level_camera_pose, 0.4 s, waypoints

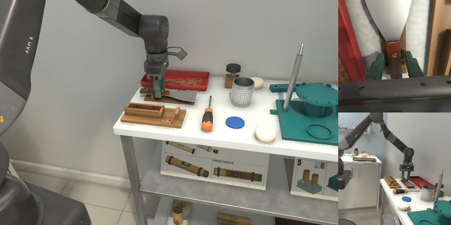R -56 458 787, 0 100 0, -23 0 -97, 39. Base. Camera 492, -3 58 82, 100 5 0
R486615447500600500477500403039 B500500500

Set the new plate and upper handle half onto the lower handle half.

R486615447500600500477500403000
